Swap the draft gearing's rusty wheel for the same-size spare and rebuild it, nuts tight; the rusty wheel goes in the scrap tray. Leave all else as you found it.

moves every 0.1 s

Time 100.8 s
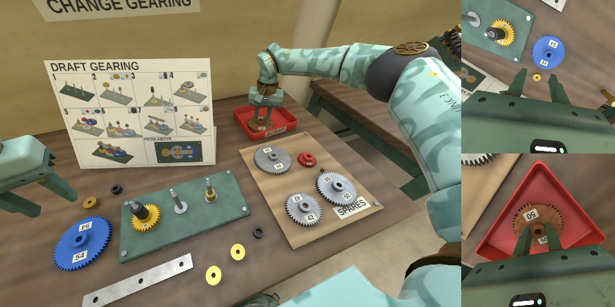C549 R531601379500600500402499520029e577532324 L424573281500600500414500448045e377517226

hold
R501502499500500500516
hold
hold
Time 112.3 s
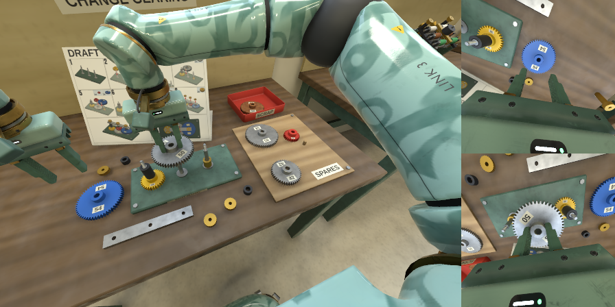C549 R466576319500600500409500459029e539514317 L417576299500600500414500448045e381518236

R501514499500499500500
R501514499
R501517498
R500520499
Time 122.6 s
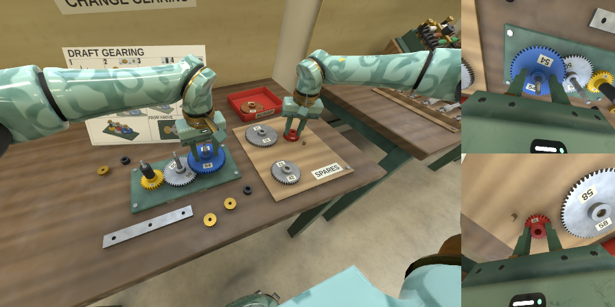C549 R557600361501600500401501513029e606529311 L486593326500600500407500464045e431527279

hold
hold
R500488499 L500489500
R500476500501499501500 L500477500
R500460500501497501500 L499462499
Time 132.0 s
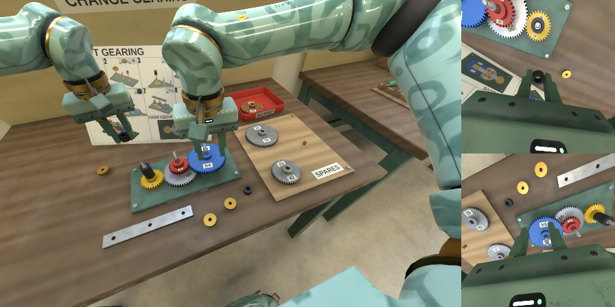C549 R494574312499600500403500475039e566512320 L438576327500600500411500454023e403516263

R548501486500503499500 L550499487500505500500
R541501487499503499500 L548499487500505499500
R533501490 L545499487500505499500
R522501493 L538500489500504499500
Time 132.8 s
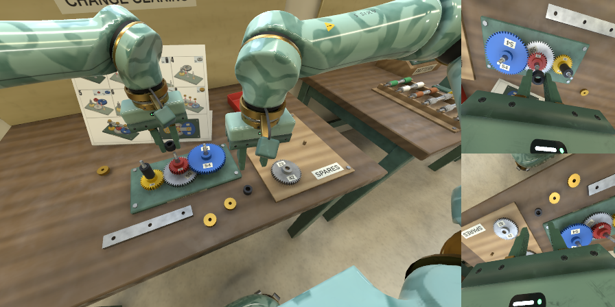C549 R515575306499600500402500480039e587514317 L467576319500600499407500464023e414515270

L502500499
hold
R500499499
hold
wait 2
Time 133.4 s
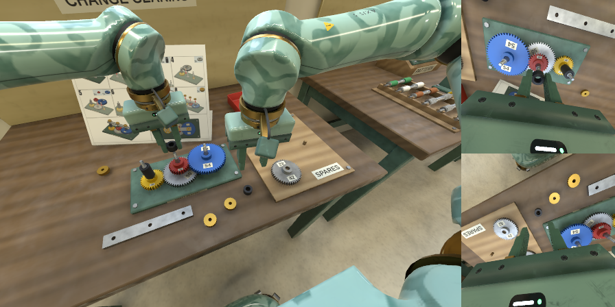C549 R515574306500600500402500480039e587513317 L468576319500600499407500464023e414515270

R500510500 L500502499
R500521500 L500506498
R501534499 L500510498
R501540499 L500512499
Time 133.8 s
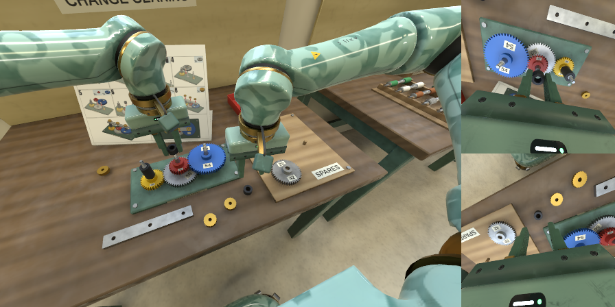C549 R515585306500600500402500480039e586518318 L468579318500600499407500464023e414516270

R501540499 L500514499
R500534499 L500514500
R500525499 L500515500
R500516499 L500515499
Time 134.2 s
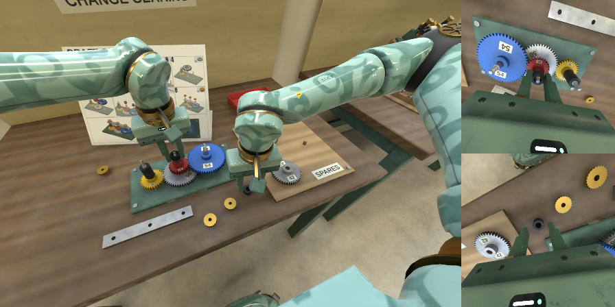C549 R515598306500600500402500480039e584526321 L468586318500600499407500464023e413520271

R500507500 L500512499
L500509499e498510501
L500505499
hold
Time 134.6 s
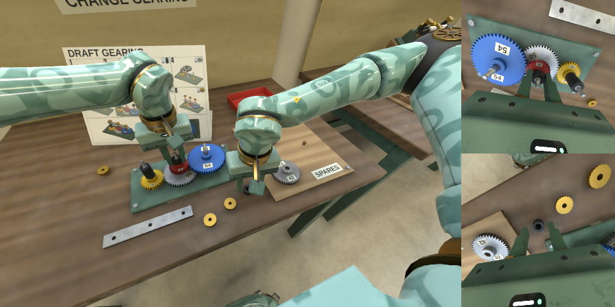C549 R515599306500600500402500480039e584527321 L468589319500600500407500464023e413524272

hold
hold
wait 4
R500506500
R499512500500500499500
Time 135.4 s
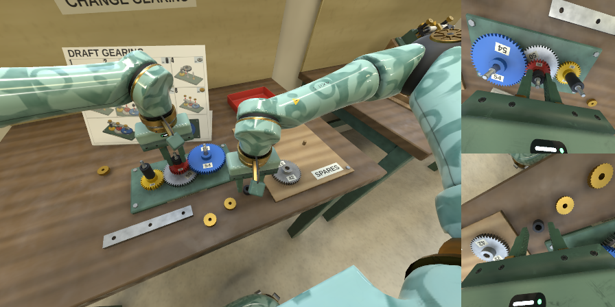C549 R515601307500600500402500480039e584527321 L468589319500600500407500464023e413524272

R499513500
R500510500
R500506500
hold
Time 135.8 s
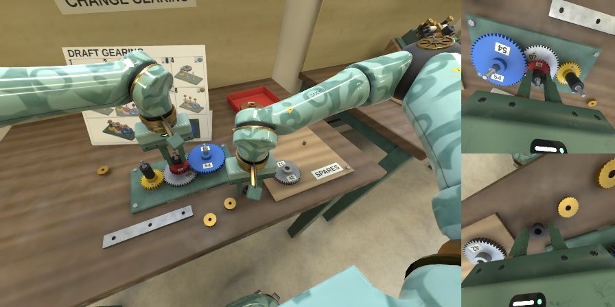C549 R514605307500600500402500480039e582530322 L468589319500600500407500464023e413524272

hold
R501499499500500500479 L500501499500500500516
hold
hold
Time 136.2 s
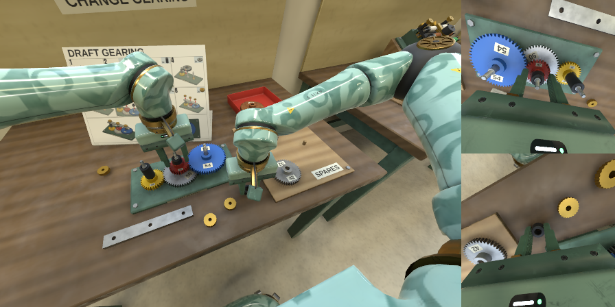C549 R515605307500600500402500480023e582530322 L468589318500600500407500464039e413524272

hold
R500500500500500500494
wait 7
R500490499 L500490500
R500478500500499500500 L500479499500499500500
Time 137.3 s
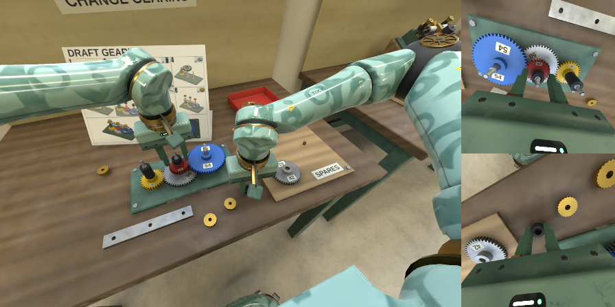C549 R515602306501600500402500480023e583529322 L468587318500600500407500464039e413523271

R500462500500498501500 L499467495501495500500
R499452500500497500500 L497463489501487500503
R493448503500497500500 L492474475500471500500
R486451509500496500500 L487490463499455500500
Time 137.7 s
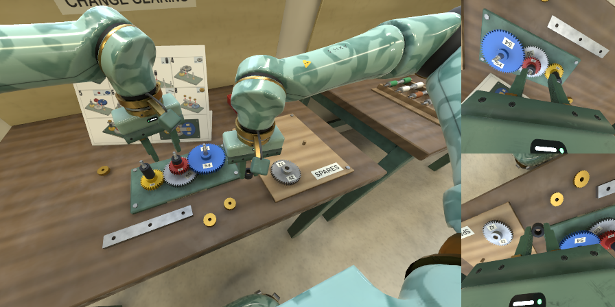C549 R513583308500600500403500476023e584519319 L465575311500600500421500438042e409516268

R474465518500495500500 L485500457499447499500
R463480526500494499500 L485502456500446499500
R457493530500494500500 L485502457499447500500
R457498529501495500500 L486501459499449500500
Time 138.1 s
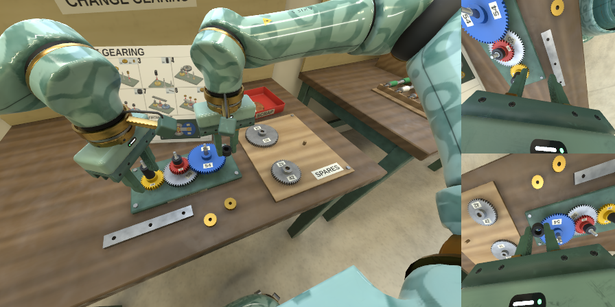C549 R498575318501600499405500468023e572513320 L459576294500600500487500401042e397518259

R462501526501496501500 L489501464499455500500
R469500522501496501500 L491501470499464499500
R478501516 L494501479499476499500
R487501510 L496500487500485500500
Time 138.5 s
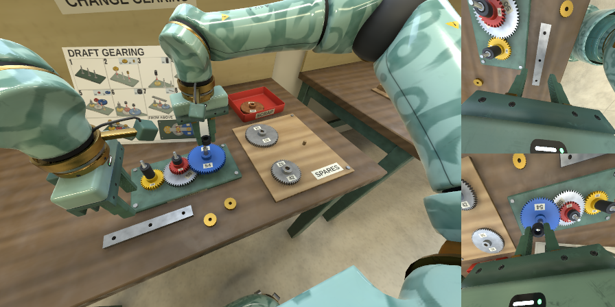C549 R486575326500600499407500463023e559514321 L456576283501600500532500405042e390521252

R494501504501499500500 L499500494500493501500
L500500497
R500499500 L500500499
hold
hold
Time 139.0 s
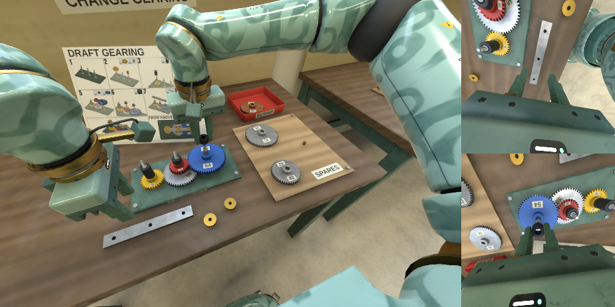C549 R485575327500600500407500463023e557514321 L455576282500600500536500407042e389521251

hold
hold
R500503499 L500510499
R500507499 L500522499
R500511499 L500535500
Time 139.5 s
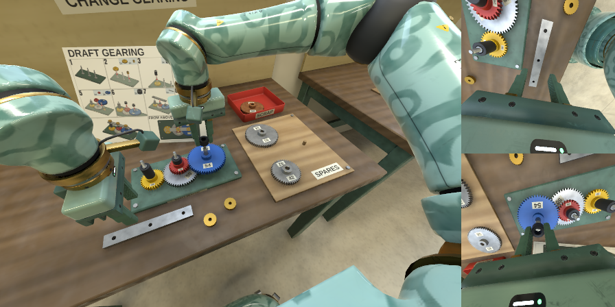C549 R485577327500600500407500462023e557515321 L455582282500600500536500407042e389524252

R500513500 L500542500500499500500
R500514499 L501541499
R500513499 L501536499
R501513499 L501526499
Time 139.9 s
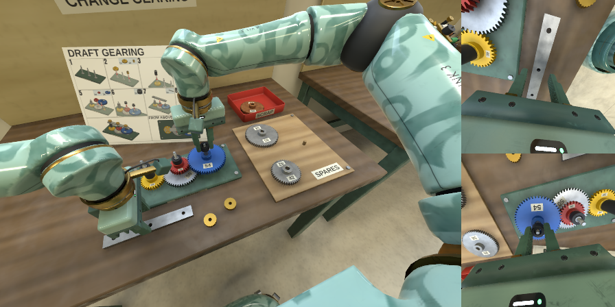C549 R485583327500600500407500463023e556518322 L456599282500600500536500407042e389534254

R501513499 L500517499
R500511500 L500507500
R500508499
hold
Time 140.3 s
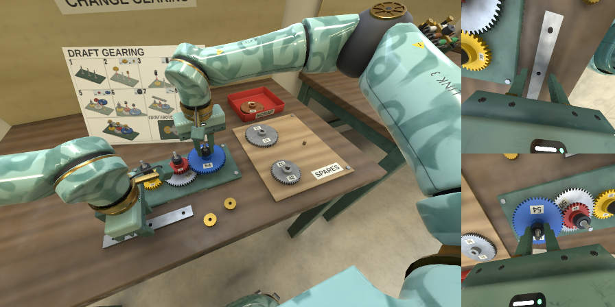C549 R485587327500600500407500463023e556520323 L456602282500600500536500407042e389536254

R501502499
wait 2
L501505499
L501510499
L501511498
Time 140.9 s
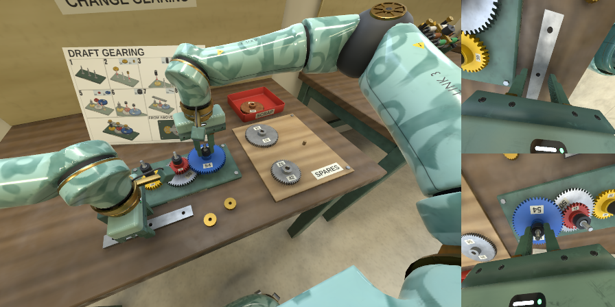C549 R485587327500600500407500463023e556521323 L456604282500600500536500407042e389538254

L500508499
L500504499
hold
hold
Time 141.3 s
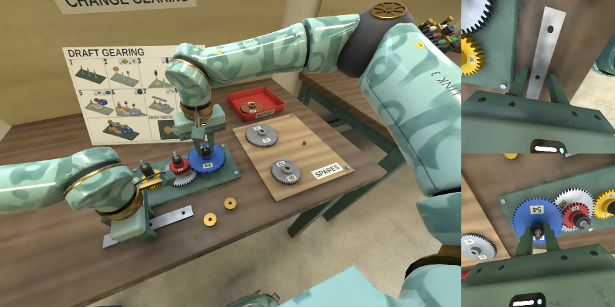C549 R485587327500600500407500463023e556520323 L456606282500600500536500407042e389539254

R501502499500500500516 L501500500500500500478
hold
R500501500 L500499500
hold
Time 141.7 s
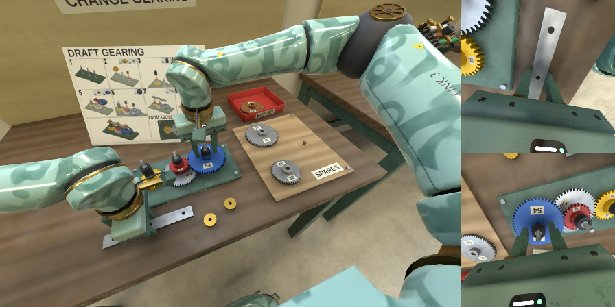C549 R485588327500600500407500463039e556521323 L456606281500600500536500407028e389539254

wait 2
L500499499500500500490
R500498499 L500497499
R500491499 L501490499
R501481500 L501480500
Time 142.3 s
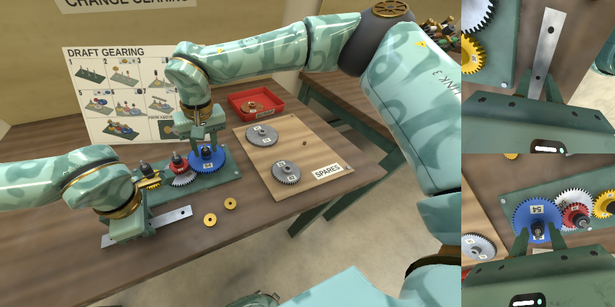C549 R485586327500600500407500463039e556520323 L456604281500600500536500407028e389538254

R503468501500501500500 L501467500
R508462502500502500504 L500455500
R523473507500504500500 L501450499
R538489514500507500500 L502449501
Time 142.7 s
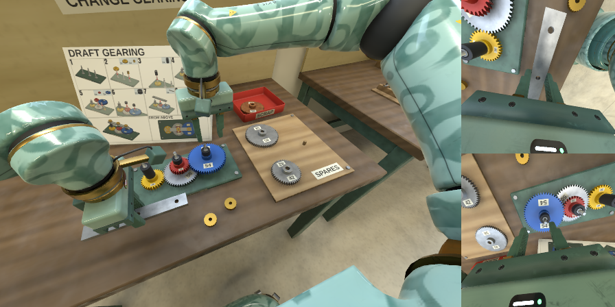C549 R491574329500600500406500467043e561513321 L456586282500600500536500407028e389529253

R546499518500508500500 L506452511
R544501516500508500500 L510458522
R537501513500506499500 L515473533
R530501510500505499500 L519486541
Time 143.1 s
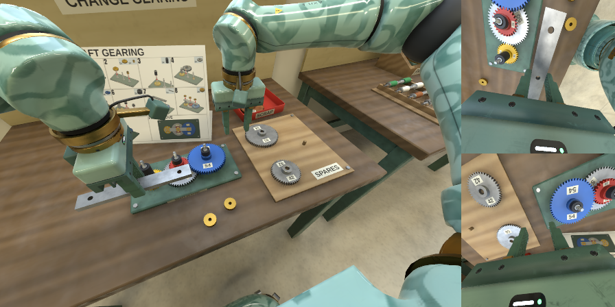C549 R508574336500600500403500476043e577514320 L460572292500600499536500407028e395519257

R521500507500504500500 L520496544500500499500
R513500505 L519498543
R506500502500501499500 L515499536
L512499528
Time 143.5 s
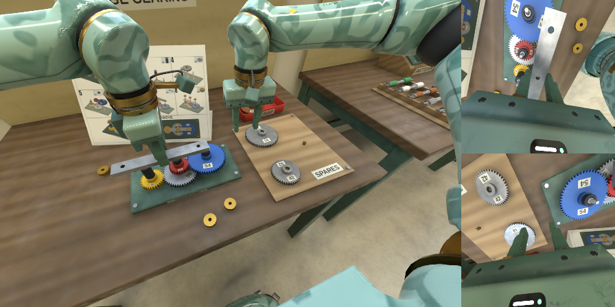C549 R513575338500600500402500480043e582514318 L468571309500600499536499407028e407518266

L509500519
L506499512
L502499506
hold
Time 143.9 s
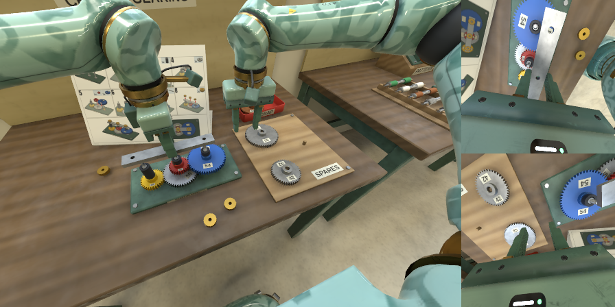C549 R513575338500600500402500480043e582514318 L470572313500600500536499407028e411518269

hold
R500499499
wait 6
R500498499
hold
hold
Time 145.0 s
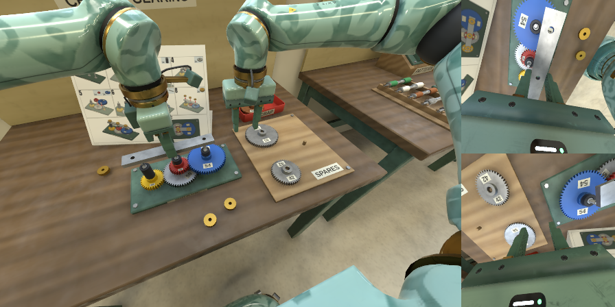C549 R513574338500600500402500480043e582514318 L470572313500600500536500407028e411518269

L501498499
R501500499 L500499500
L499503505
L497507510
L496510512
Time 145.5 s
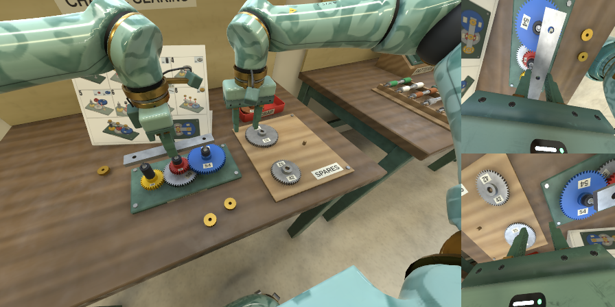C549 R513574338500600500402500480043e582514318 L469574316501600500536499407028e412519270

L496509511
L498508506
L500508502
L500508500
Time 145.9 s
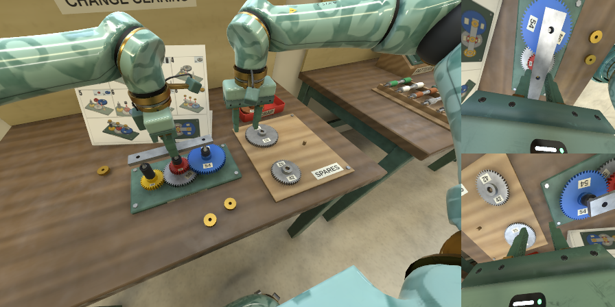C549 R513574338500600500402500480043e582514318 L468578319501600500536499407028e413522271

L500508499
L500509499
L501511499
L501510499
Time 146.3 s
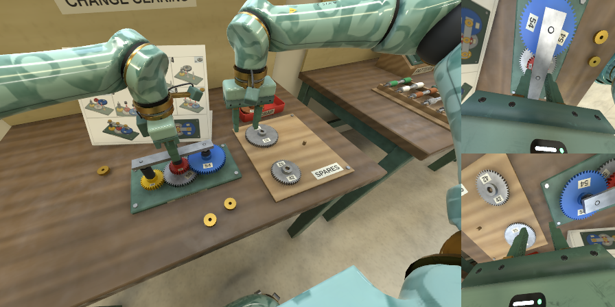C549 R513574338500600500402500480043e582514318 L468583319501600500536500407028e412524272

L500507499
L500503499
hold
L500501499500501500500
hold
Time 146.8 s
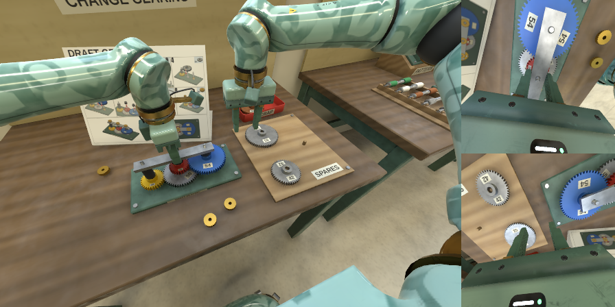C549 R513574338500600500402500480043e582514318 L468585319500600500536500407028e412525272

hold
hold
L500502499500500500514
hold
hold
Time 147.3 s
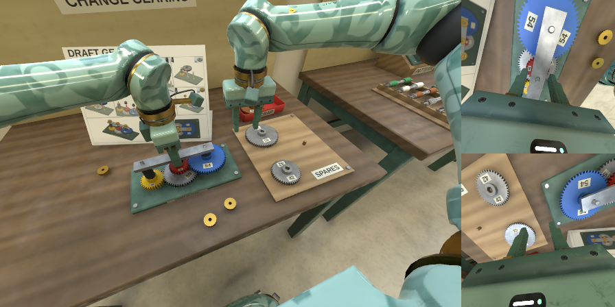C549 R513574338500600500402500480043e582514318 L468585319500600500536500407042e412526272

hold
R500499498 L500498499
R498499491500499500500 L500489500
R495499481500497500500 L499480500500498500500
R492499469500495501500 L491475500500485500500e496491496
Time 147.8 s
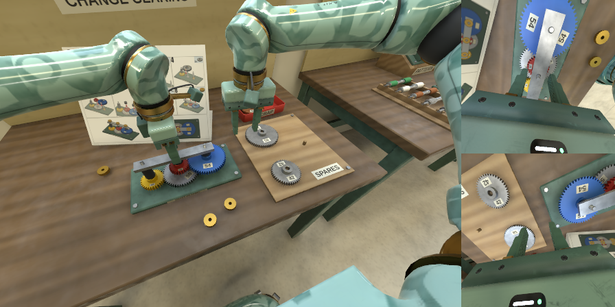C549 R512574334500600500403500478043e582514318 L468582319500600500537500407042e412523271

R490499459500493501500 L481476500500469500500
R488499453500492500500 L472486500499455500500
R487499450499491500500 L468495501499447500500
R487500449499491500500 L465500501500443500500
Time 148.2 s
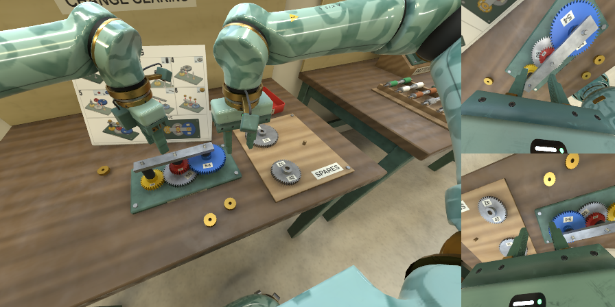C549 R507574316500600501406500467043e580513319 L458575320500600500582499443042e407523268

R488502451499491500500 L466500501500443500500
R490513456500488500500 L466500501500443500500
R492526464500485500500 L466500501500443500500
R495538479499484500500 L466501501499444500500
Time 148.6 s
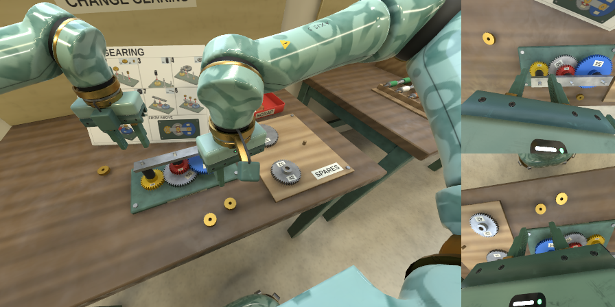C549 R503580298500600501413501451043e571514321 L443575320501600500598499522042e399526263

R498542492499485500500 L466501502499444500500
R500539498499487501500 L466500502500443501500
R500531499500489501500 L466500501500443501500e488511490
R501521499500492500500 L466500501500443500500
